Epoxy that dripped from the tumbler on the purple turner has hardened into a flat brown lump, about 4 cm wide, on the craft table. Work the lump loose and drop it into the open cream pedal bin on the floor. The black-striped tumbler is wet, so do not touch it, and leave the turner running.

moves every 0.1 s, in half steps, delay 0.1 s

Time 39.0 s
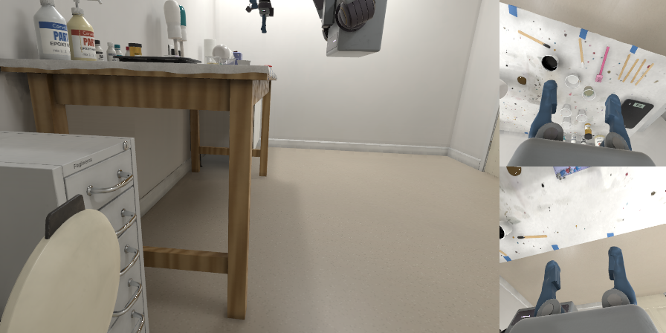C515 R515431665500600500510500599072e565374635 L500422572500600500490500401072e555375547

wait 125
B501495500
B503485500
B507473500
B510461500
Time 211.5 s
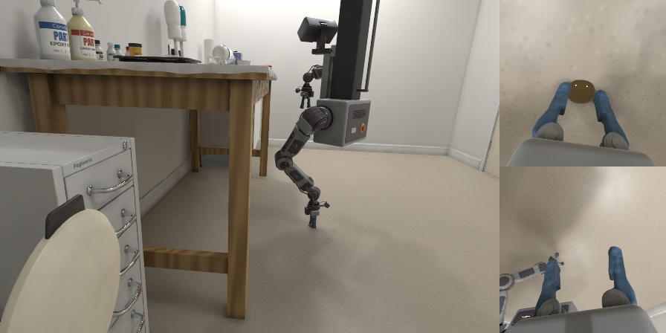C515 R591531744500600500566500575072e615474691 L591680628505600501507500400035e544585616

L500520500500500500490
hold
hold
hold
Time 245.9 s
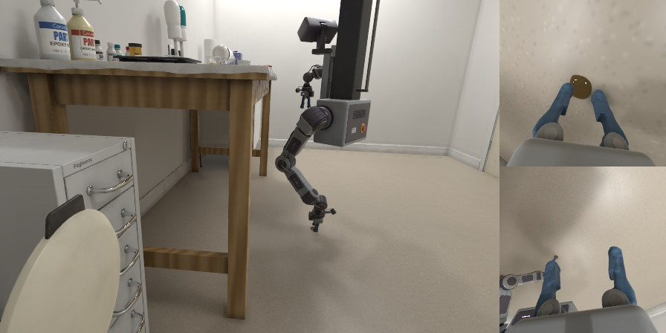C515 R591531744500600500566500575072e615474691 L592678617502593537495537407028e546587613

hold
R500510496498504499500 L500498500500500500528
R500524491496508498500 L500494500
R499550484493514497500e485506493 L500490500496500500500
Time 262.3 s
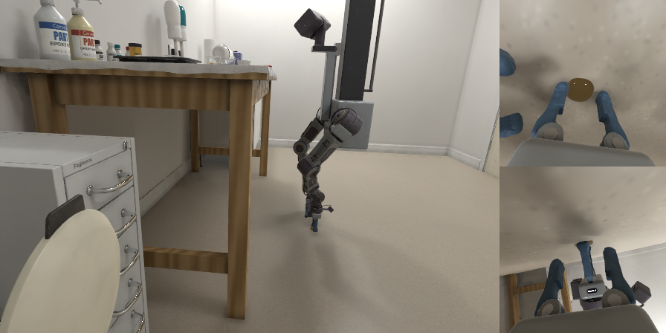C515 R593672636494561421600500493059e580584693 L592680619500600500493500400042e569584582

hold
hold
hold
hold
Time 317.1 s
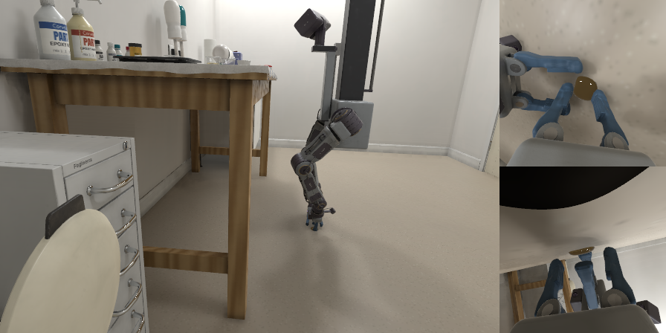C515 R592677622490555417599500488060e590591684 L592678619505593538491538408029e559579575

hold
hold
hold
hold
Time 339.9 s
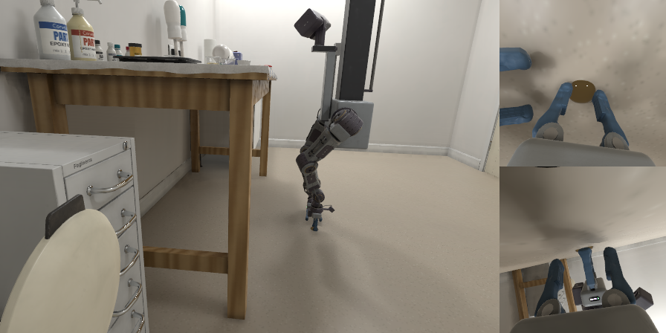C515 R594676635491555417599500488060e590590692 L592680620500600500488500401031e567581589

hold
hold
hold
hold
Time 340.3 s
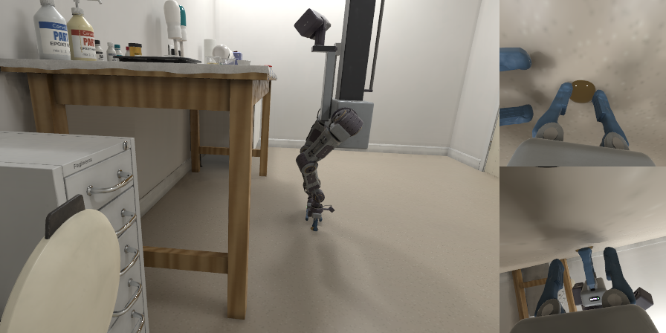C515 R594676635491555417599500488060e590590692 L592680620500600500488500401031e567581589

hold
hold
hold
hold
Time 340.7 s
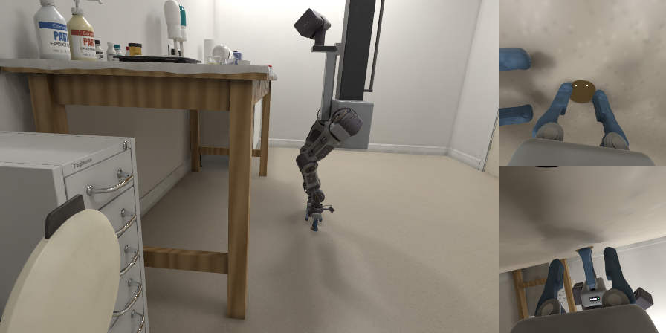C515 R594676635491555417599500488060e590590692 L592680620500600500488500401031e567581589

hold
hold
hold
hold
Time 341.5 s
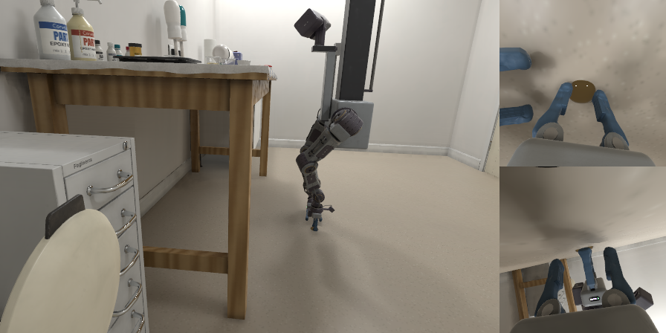C515 R594676635491555417599500488060e590590692 L592680620500600500488500401031e567581589

hold
hold
hold
hold
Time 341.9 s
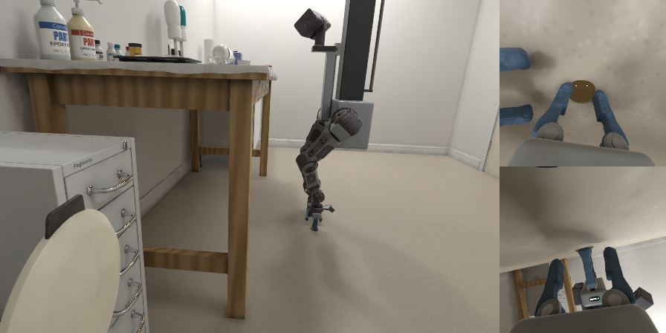C515 R594676635491555417599500488060e590590692 L592680620500600500488500401031e567581589

hold
hold
hold
hold
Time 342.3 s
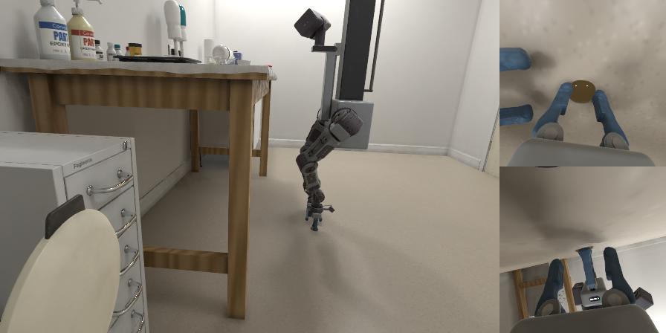C515 R594676635491555417599500488060e590590692 L592680620500600500488500401031e567581589

hold
hold
L498504499502500501515
L498500499
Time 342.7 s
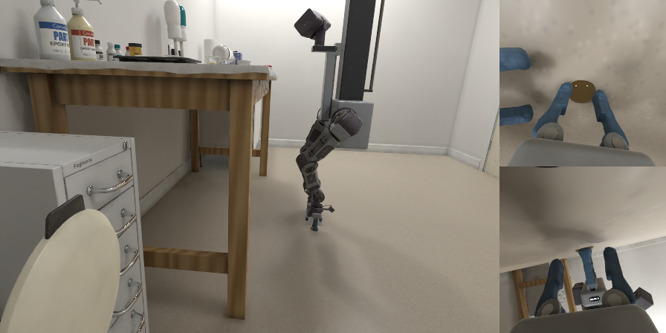C515 R594676635491555417599500488060e590590692 L592680620500600500488500401031e567581589

L499498502
L499500502
L499508502
L499516502
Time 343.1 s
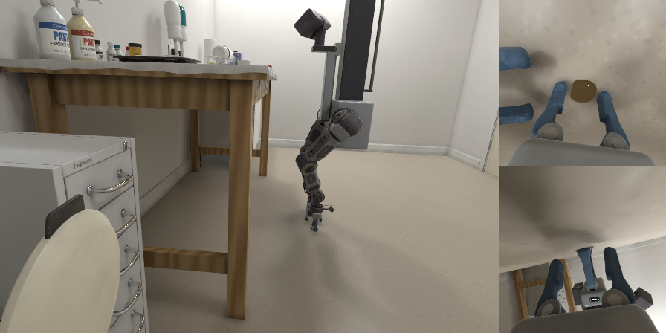C515 R594676635491555417599500488060e590590692 L592680620500600501488501401046e567581589

L500518500
L500516500500500500482
hold
hold
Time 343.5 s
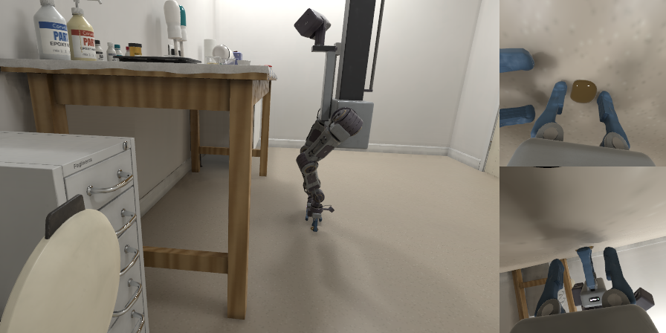C515 R594676635490555417599500488060e591590692 L592681620500600500488500401046e568581589

hold
hold
hold
hold
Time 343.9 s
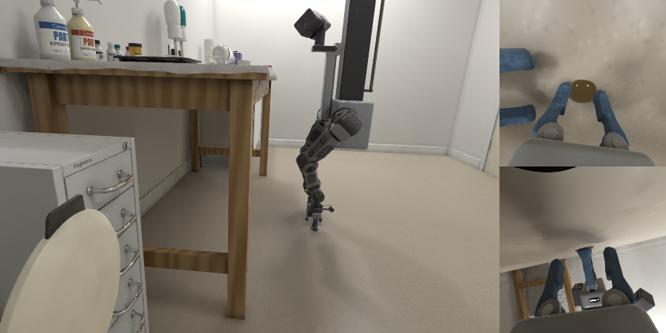C515 R594676635491555417599500488060e591590692 L592680620500600500488500401034e568581590

hold
L501518503
L501518503500500500492
hold
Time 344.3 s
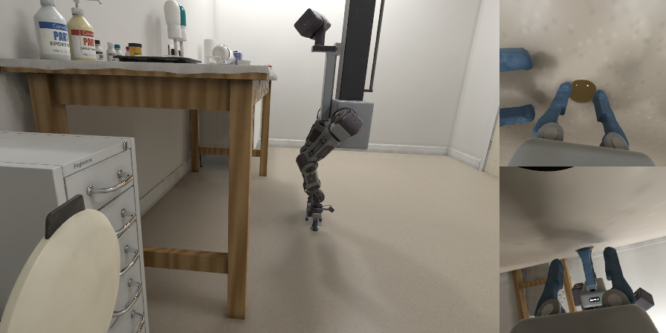C515 R594676635491555417599500488060e591590692 L592680620500600500488500401033e568581589

hold
hold
hold
hold
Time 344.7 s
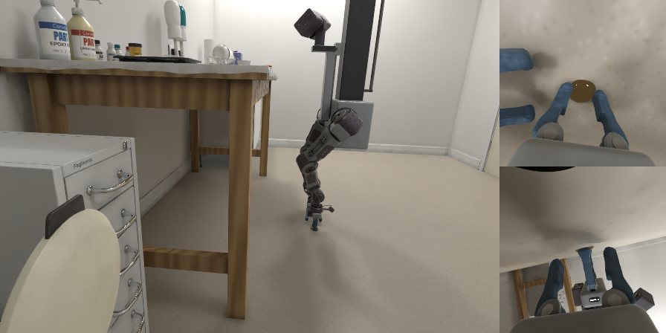C515 R594676635491555417599500488060e591590692 L592680620500600500488500401031e568581590

hold
L501518503500500500504
hold
hold
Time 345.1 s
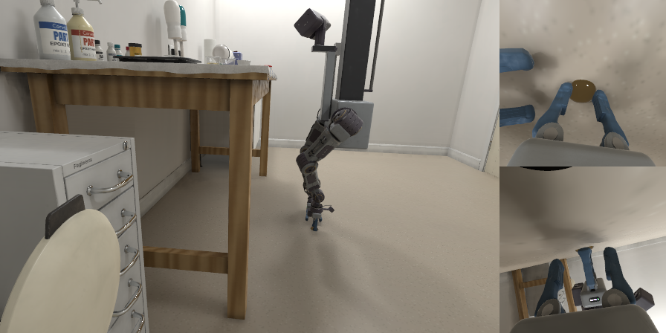C515 R594676635491555417599500488060e591590692 L592680620500600500488500401031e568581590

hold
hold
L501508503500500500515
L501500503500502500500
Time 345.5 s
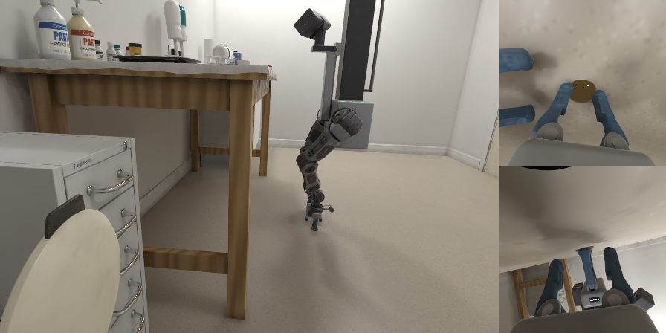C515 R594676635491555417599500488060e590590692 L592680620500600500488500401031e568581590

L500498504500512500500e498502490
L500500504500524500500
L500504500500522500500
L499510497500514500500
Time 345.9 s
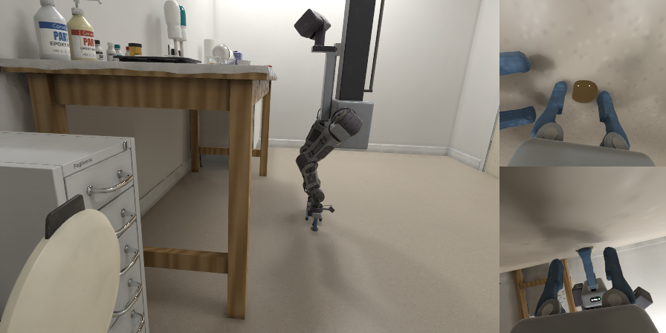C515 R594676636491555417599500488060e590590692 L592680621500600500480500402046e567581589

L499510497
L499510497500502500482
hold
hold
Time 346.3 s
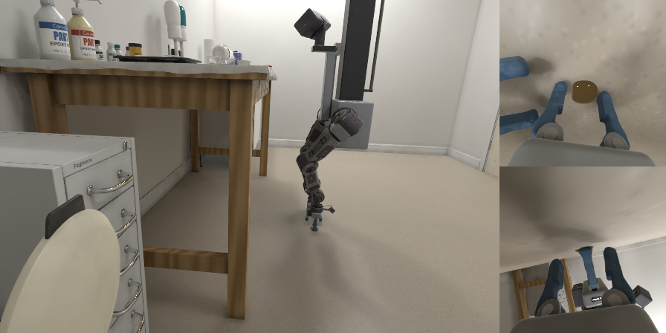C515 R594676635491555417599500488060e590590692 L592681620500600500477500403046e568581589

hold
hold
L499510502
Le508508493
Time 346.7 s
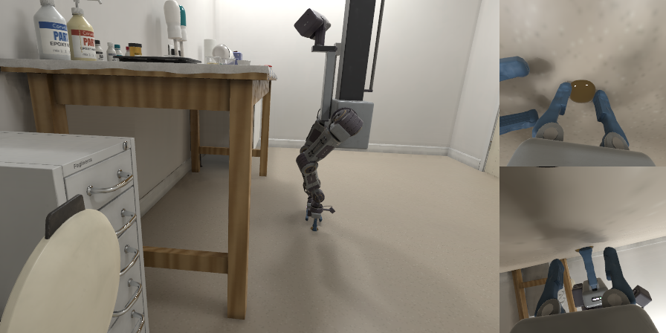C515 R594676635491555417599500488060e590590692 L592680620500600500476500403033e568581589

L500510504500500500492
hold
hold
hold
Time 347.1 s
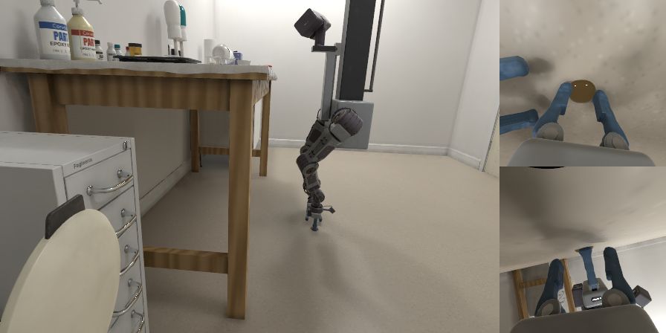C515 R594676635491555417599500488060e590590692 L592680620500600500476500403032e568581588

L500510504500500500504
hold
hold
hold
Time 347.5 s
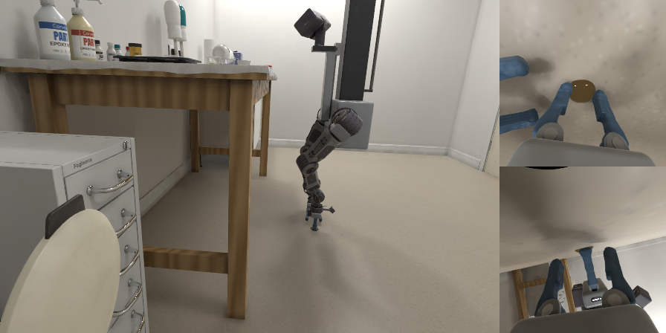C515 R594676635491555417599500488060e590590692 L592680620500600500476500403031e568581588

hold
hold
hold
hold
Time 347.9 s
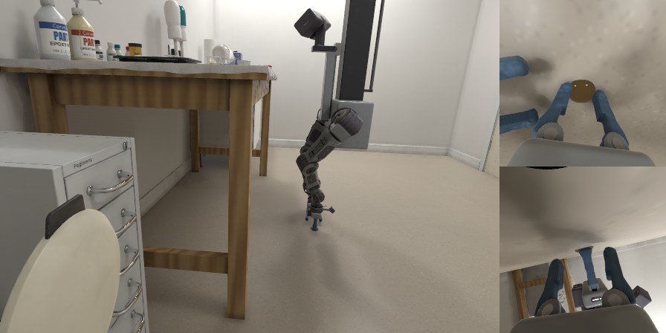C515 R594676635491555417599500488060e590590692 L592680620500600500476500403031e568581588

hold
L500510504502500501523
L500506504
L500500504500498500500
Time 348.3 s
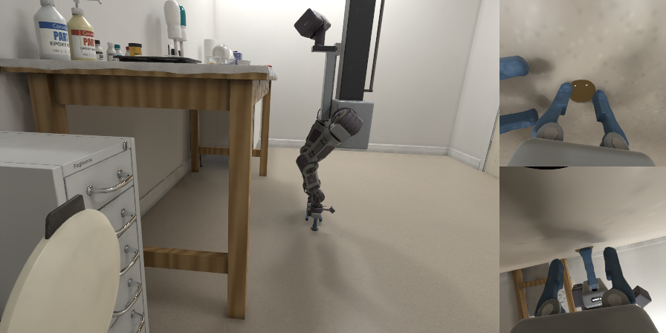C515 R594676635491555417599500488060e590590692 L592680620500600500476500403031e568581588

L499498506500492500500
L499500506500486500500
L500504504500486500500
L499510502
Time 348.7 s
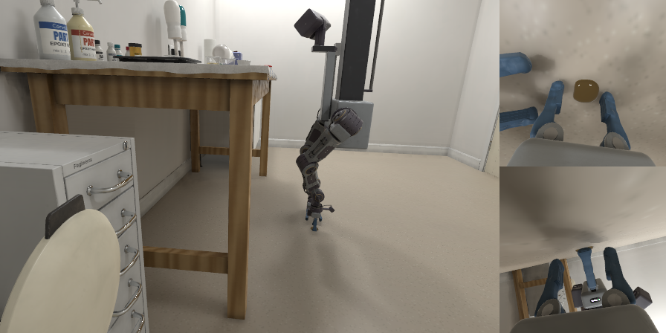C515 R594676636491555417599500488060e590590692 L592680621500600500481500402054e568581588

hold
L501508503
L501508503500500500490
L501508503500500500490
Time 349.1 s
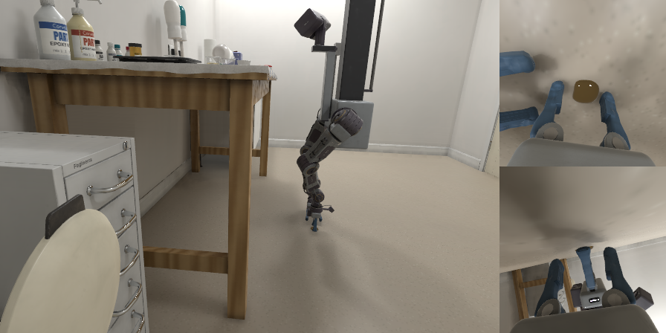C515 R594676635491555417599500488060e590590692 L592681621500600500483500401054e568582588

L501508503500500500490
hold
hold
L501508498500500500478
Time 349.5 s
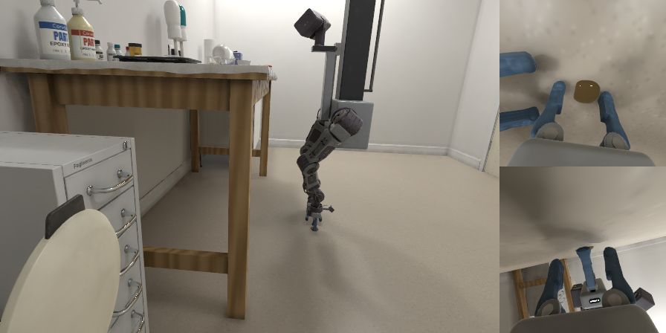C515 R594676635491555417599500488060e590590692 L592681621500600500484500401047e569582588

hold
hold
hold
L500508500500500500493
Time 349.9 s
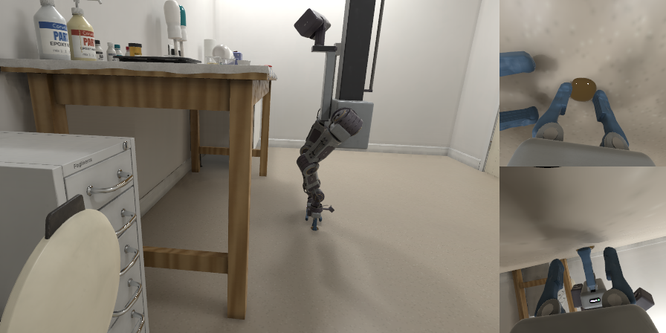C515 R594676635491555417599500488060e590590692 L592680621500600500484500401032e568582588

hold
hold
hold
hold
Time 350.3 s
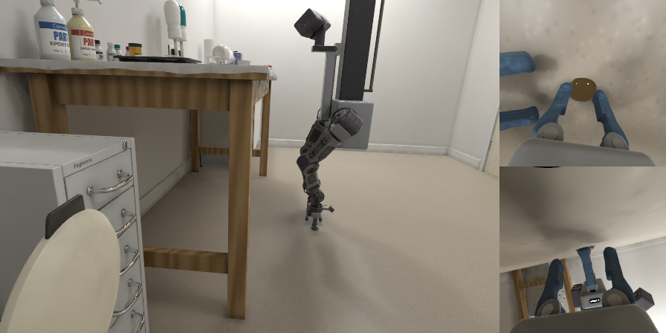C515 R594676635491555417599500488060e590590692 L592680621500600500484500401032e568582588

hold
R500502487 L500508500512500499500
R497504472500502500500 L500506500524500496500
R495506458 L501502498538500493500
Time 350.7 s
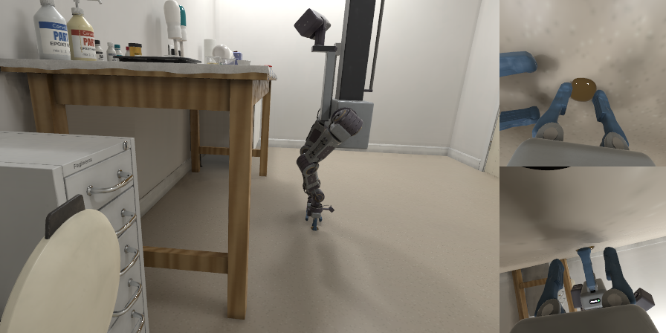C515 R594676634491555417599500488060e590590691 L592680621500600502483502401032e568582588

R494506451500504500500 L499500497545500492500
R495506454500504500500 L499500497548500491500
R495504454500506500500 L500498496548500491500
R496504456 L500498496548500491500
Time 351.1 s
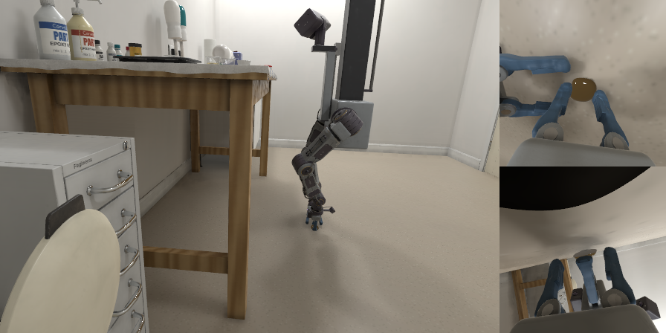C515 R593677626489554417599500486060e591591687 L592679621505596528484528406030e561580578

R494504460500504500500 L501496498551500490504
R498504475 L500496500541500492500
R501502489 L502498501526500497500
hold
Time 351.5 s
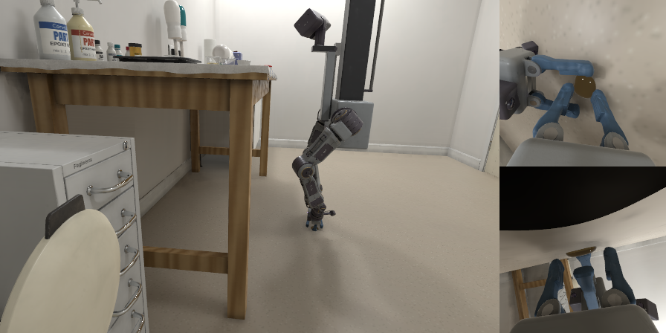C515 R592678619487554417599500484060e593592682 L592678620509585552486553416027e560581569

hold
hold
hold
L502500501
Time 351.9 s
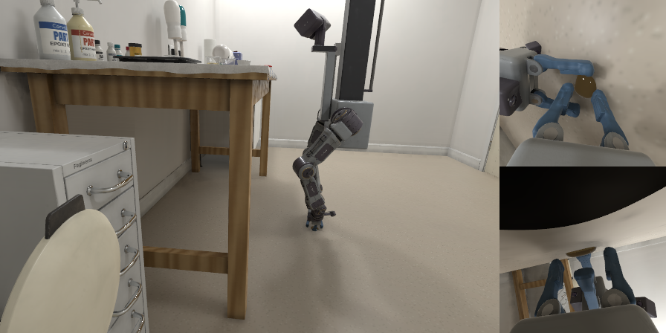C515 R592678619487554417599500484060e593592682 L592678620509584554486555418028e561581568

hold
hold
hold
hold
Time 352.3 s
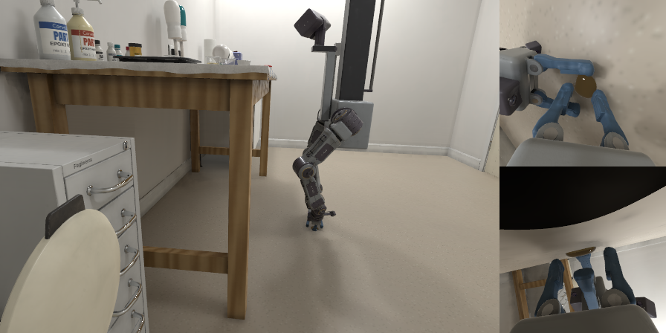C515 R592678619487554417599500484060e593592682 L592677620509584554486555418028e561581568

hold
hold
hold
hold
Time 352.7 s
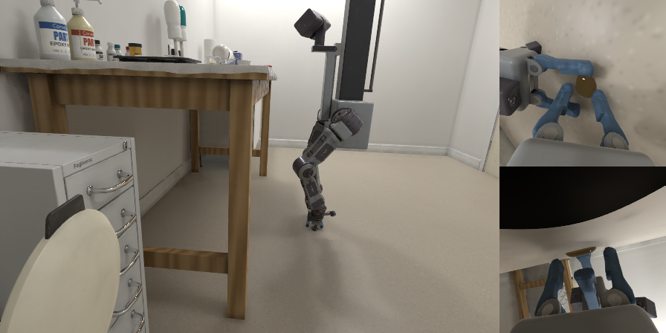C515 R592678619487554417599500484060e593592682 L592677620509584554486555418028e561581568

hold
hold
hold
hold
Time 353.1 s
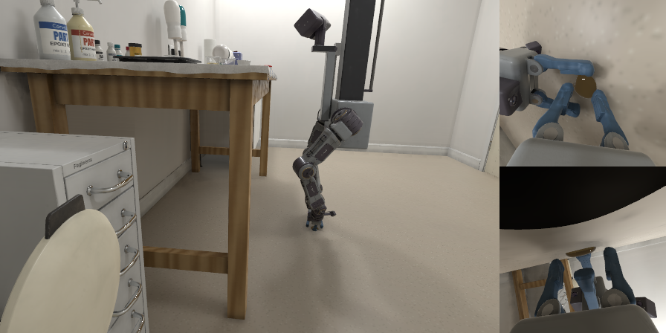C515 R592678619487554417599500484060e593592682 L592677620509584554486555418028e561581568

hold
hold
hold
hold
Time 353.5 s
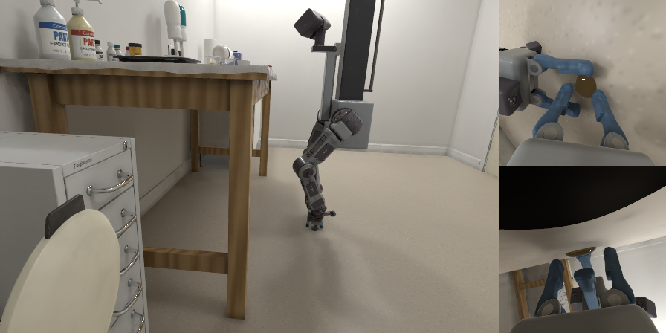C515 R592678619487554417599500484060e593592682 L592677620509584554486555418029e561581568

hold
hold
hold
hold
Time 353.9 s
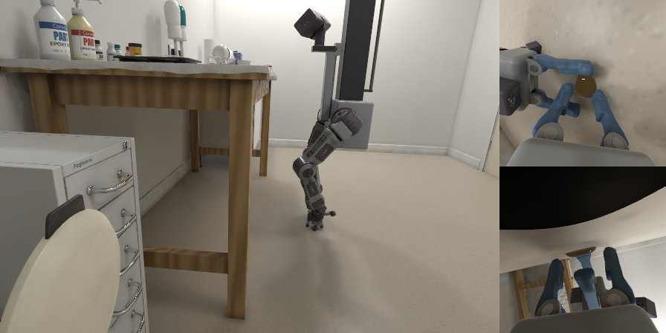C515 R592678619487554417599500484060e593592682 L592677620509584554486555418028e561581568

hold
hold
hold
hold
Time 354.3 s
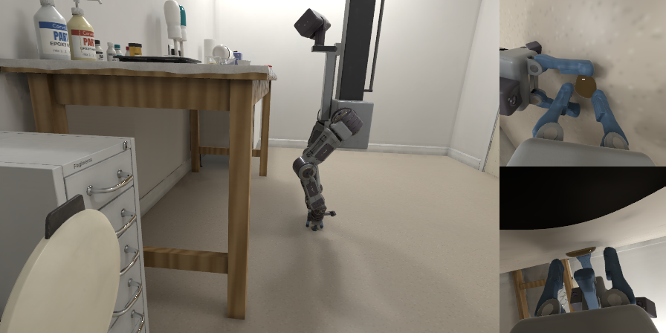C515 R592678619487554417599500484060e593592682 L592677620509584554486555418028e561581568

hold
hold
hold
hold
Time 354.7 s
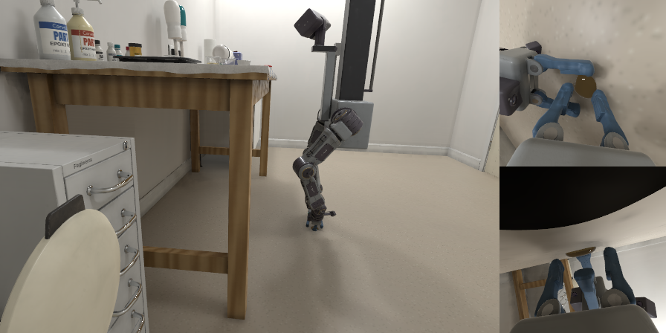C515 R592678619487554417599500484060e593592682 L592677620509584554486555418028e561581568

hold
hold
hold
hold
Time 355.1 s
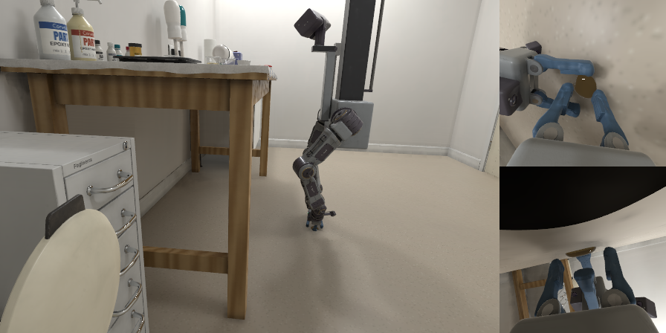C515 R592678619487554417599500484060e593592682 L592677620509584554486555418028e561581568

hold
hold
hold
hold
